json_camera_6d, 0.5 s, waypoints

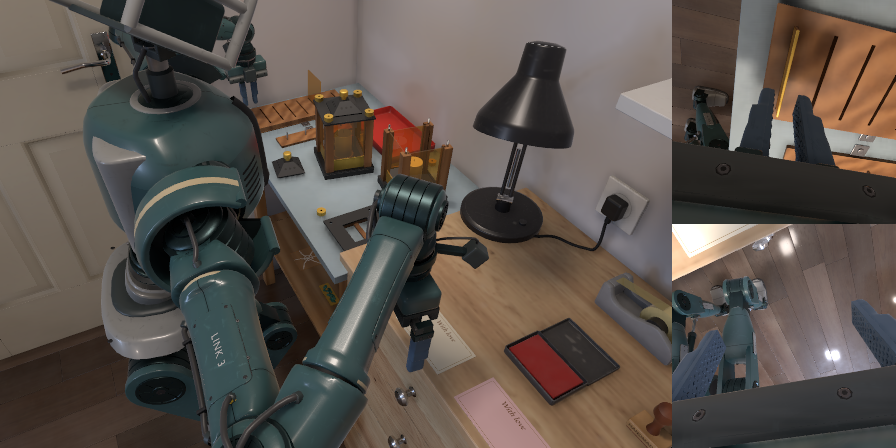R 83 138 693, 0 75 66, 30 63 -72, 110. L -253 -366 1508, 1 73 69, 90 -31 31, 18. Base. Camera 1597, 0 -75 -67
{"right": {"position": [0.083, 0.138, 0.693], "rotation": [0.954, -0.196, 0.225, 0.299, 0.631, -0.716], "gripper": 0.110}, "left": {"position": [-0.253, -0.366, 1.508], "rotation": [-0.435, -0.614, 0.658, 0.900, -0.308, 0.307], "gripper": 0.018}, "base": [0.000, 0.000, 0.000]}

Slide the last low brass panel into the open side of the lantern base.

{"right": {"position": [0.083, 0.138, 0.693], "rotation": [0.954, -0.196, 0.225, 0.299, 0.631, -0.716], "gripper": 0.110}, "left": {"position": [-0.250, -0.328, 1.538], "rotation": [-0.443, -0.605, 0.661, 0.896, -0.316, 0.311], "gripper": 0.018}, "base": [0.000, 0.000, 0.000]}
